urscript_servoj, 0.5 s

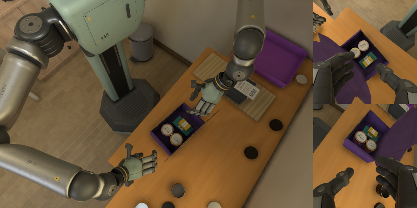R joints 86 58 -93 93 -58 31 87, 555 -207 183, -1 67 -75, 72 52 46, 44, tips 0 -32 145, 23 30 147, 0 30 146, -23 30 147. L joints 104 33 -97 94 -71 32 113, 530 59 275, -16 -42 -89, -74 65 -17, 43, tips 0 31 145, 23 -29 147, 0 -29 147, -23 -29 146. Torso joints 784. Base. Camera 634 -226 957, -27 24 -93, 65 76 0
servoj([1.4968, 1.0181, -1.6217, 1.6164, -1.0079, 0.5456, 1.5230]) # right
rq_move(166) # right
set_thumb([0.000, -0.032, 0.145]) # right
set_index([0.023, 0.030, 0.147]) # right
set_middle([0.000, 0.030, 0.146]) # right
set_ring([-0.023, 0.030, 0.147]) # right
servoj([1.8130, 0.5806, -1.6860, 1.6337, -1.2356, 0.5539, 1.9786]) # left
rq_move(168) # left
set_thumb([0.000, 0.031, 0.145]) # left
set_index([0.023, -0.029, 0.147]) # left
set_middle([0.000, -0.029, 0.147]) # left
set_ring([-0.023, -0.029, 0.146]) # left
set_torso([0.784])
set_base([0.000, 0.000, 0.0000])

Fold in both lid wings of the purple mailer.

servoj([1.4462, 0.9387, -1.5650, 1.4214, -1.0411, 0.6959, 1.7483]) # right
rq_move(165) # right
servoj([1.7459, 0.7166, -1.5867, 1.6210, -1.1691, 0.6025, 2.2423]) # left
rq_move(169) # left
set_thumb([0.000, 0.032, 0.145]) # left
set_index([0.023, -0.030, 0.147]) # left
set_ring([-0.023, -0.029, 0.147]) # left
set_base([0.000, 0.000, 0.0001])
